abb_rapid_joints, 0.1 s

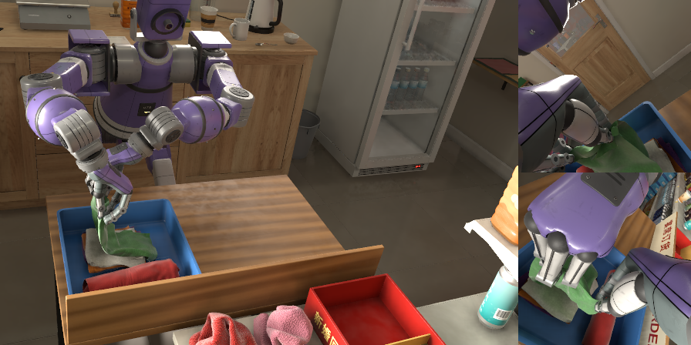R joints 129 32 -84 47 109 -90 -75, 643 -233 170, 8 -23 -97, 1 97 -23, 0, tips 15 40 125, 19 53 126, 4 49 126, -13 47 122. L joints 122 -1 -81 62 106 -51 -35, 553 -231 170, 10 -23 -97, 1 97 -23, 0, tips 12 -37 125, 17 -50 125, 4 -52 126, -12 -47 122. Torso joints 337. Base. Camera 1634 -404 927, -75 41 -52, 39 91 16
T_ROB_R: MoveAbsJ [128.8,32.1,-83.9,46.6,109.3,-89.9,-75.1], vmax, fine, tool0;
T_ROB_R: g_MoveTo 0.0;
T_ROB_R: Set_thumb [15.0,39.6,125.3];
T_ROB_R: Set_index [19.5,52.6,126.2];
T_ROB_R: Set_middle [4.2,49.0,126.2];
T_ROB_R: Set_ring [-12.9,46.7,121.9];
T_ROB_L: MoveAbsJ [121.9,-1.3,-81.0,62.0,106.2,-51.1,-35.3], vmax, fine, tool0;
T_ROB_L: g_MoveTo 0.0;
T_ROB_L: Set_thumb [11.8,-36.7,125.4];
T_ROB_L: Set_index [17.0,-50.4,125.4];
T_ROB_L: Set_middle [4.2,-51.9,126.0];
T_ROB_L: Set_ring [-12.4,-47.2,121.7];
Set_torso [336.8];
Set_base [0.0,0.0,0.0];

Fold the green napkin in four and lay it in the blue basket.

T_ROB_R: MoveAbsJ [127.5,33.0,-83.9,47.2,108.7,-88.9,-76.1], vmax, fine, tool0;
T_ROB_R: Set_thumb [17.2,63.2,115.6];
T_ROB_R: Set_index [19.5,38.0,120.8];
T_ROB_R: Set_middle [4.8,41.0,122.1];
T_ROB_R: Set_ring [-12.8,47.4,121.1];
T_ROB_L: MoveAbsJ [120.5,-2.2,-81.6,61.3,105.7,-49.5,-36.0], vmax, fine, tool0;
T_ROB_L: Set_thumb [17.2,-63.0,115.1];
T_ROB_L: Set_index [19.2,-36.4,119.7];
T_ROB_L: Set_middle [4.7,-43.5,121.9];
T_ROB_L: Set_ring [-12.4,-47.1,121.7];
Set_torso [337.9];
Set_base [0.0,0.1,0.0];
